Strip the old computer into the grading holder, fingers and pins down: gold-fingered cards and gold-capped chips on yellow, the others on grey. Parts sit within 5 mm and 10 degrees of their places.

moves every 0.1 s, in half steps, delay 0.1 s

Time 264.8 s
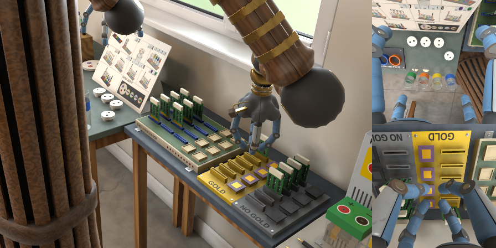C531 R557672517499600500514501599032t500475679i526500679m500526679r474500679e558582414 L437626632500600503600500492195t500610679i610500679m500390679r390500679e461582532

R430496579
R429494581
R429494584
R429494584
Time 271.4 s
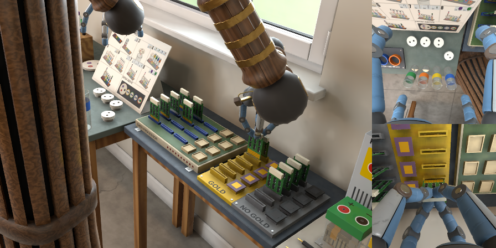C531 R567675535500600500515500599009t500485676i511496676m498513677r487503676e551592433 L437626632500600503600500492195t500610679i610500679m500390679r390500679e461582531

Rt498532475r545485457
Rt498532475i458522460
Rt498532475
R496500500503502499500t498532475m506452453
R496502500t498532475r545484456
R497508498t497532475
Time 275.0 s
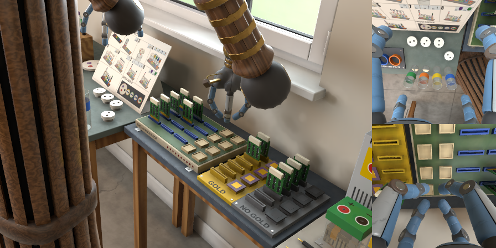C531 R543671559500600500515500599032t500474679i525500678m500526679r474500679e548594453 L437626632500600504600500492195t500610679i610500679m500390679r390500679e461582531

R425492572e489490582
R425492572503498499500e488486583
R427492573
R426494570502498501500
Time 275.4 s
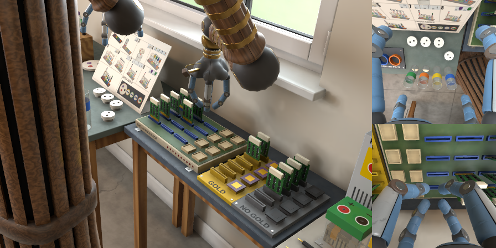C531 R525669578500600500513500599032t500474679i525500678m500526679r474500679e544591476 L437626632500600504600500492195t500610679i610500679m500390679r390500679e461582531

R432504564500498500500
R443516557
R463530534
R486536512e490496517
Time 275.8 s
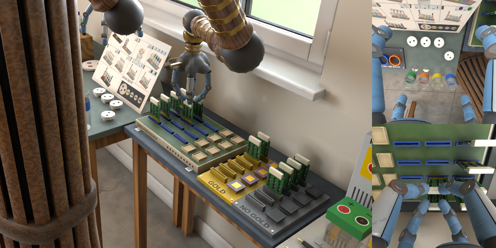C531 R512673590501600498512502599032t500474679i525500678m500526679r475500679e537588491 L436626632500600503600500492195t500610679i610500679m500390679r390500679e461582531

R497524501
hold
R502498497
hold
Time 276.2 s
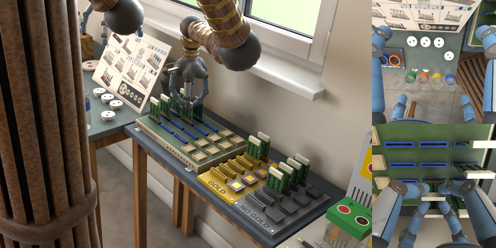C531 R512676590500600499512501599032t500474679i525500678m500526679r475500679e537588491 L437626632500600503600500492195t500610679i610500679m500390679r390500679e461582531

hold
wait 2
R501500498
hold
R499498497
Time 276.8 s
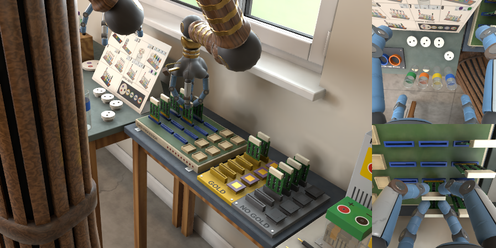C531 R512677590500600500512500599032t500474679i525500678m500526679r475500679e537589491 L437626632500600503600500492195t500610679i610500679m500390679r390500679e461582531

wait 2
Rt500506499i496500500m500495500r506500499
hold
Rt500505500i495500500m500495500r506500500
Rt500504500i495500500m500495500r505500500
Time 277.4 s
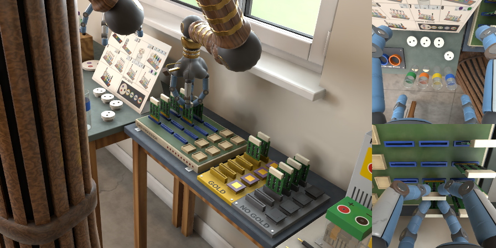C531 R512676590500600500512500599024t500479679i522500679m500522679r479500679e537589491 L437626632500600503600500492195t500610679i610500679m500390679r390500679e461582531

Rt500499500i495500500m500495500r505500500
Ri500500499m500494500r503500500
Ri501500500m500497500r500500499
Rt500515493i480500489m500481488r520500488
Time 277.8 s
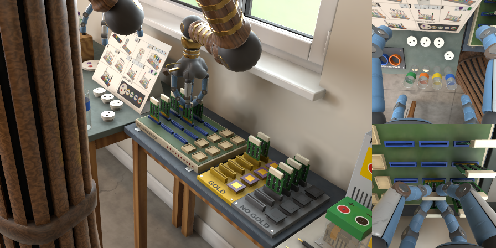C531 R512676590500600500512500599020t500478679i520499679m500517680r482500680e537589491 L437626632500600503600500492195t500610679i610500679m500390679r390500679e461582531

Rt500528483i461501473m500464472r537500472
Rt500528482i460501471m501463470r538499472
R498492499t500528481i464504471m503463469r538497469
R500486500t500530478i462506468m503459464r542496464
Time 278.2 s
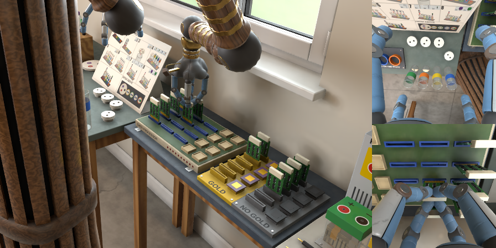C531 R512677590500600499513501599011t500484677i513496676m498513677r486503677e537589491 L437626632500600503600500492195t500610679i610500679m500390679r390500679e461582531

R500476500t500533475i459506463m503455458r545496459
R499468497t500533474i458507462m503454457r546495457
R504470489
R517470475i458509462r545494458
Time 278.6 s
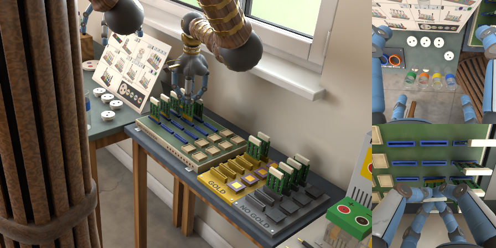C531 R512672590500600500512500599009t500485676i512495675m498513677r487504676e539588489 L437626632500600503600500492195t500610679i610500679m500390679r390500679e461582531

R534476455
R549490434e524516433
R557502420i458510462r545492458e522518420
R562504416e517518417
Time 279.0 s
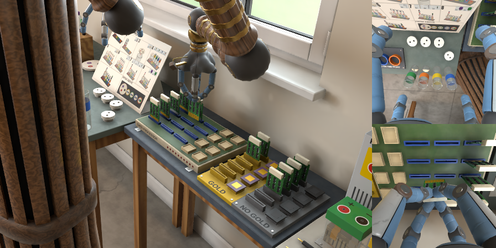C531 R521668579500600501512499599009t500485676i512496675m498513677r487504676e543592474 L437626632500600503600500492195t500610679i610500679m500390679r390500679e461582531

R562504416499502502500e512516417
R563504417t499532475i458512462e510510420
R562504416498502499500e508506423
R562504416497504498500t499532475i458513462r545491458e509502426
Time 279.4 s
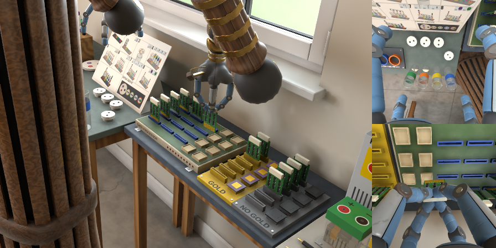C531 R535669561499600501513499599008t500486676i512495675m498513677r487504676e545596453 L437625632500600503600500492195t500610679i610500679m500390679r390500679e461581531

R563504417t499530476i461514464m504455459r545489458e512498428
R563504417e514494429
R562504418t499530476i461515464r545488458e516490430
R560504419497502501500t499530476i461516464e514486434
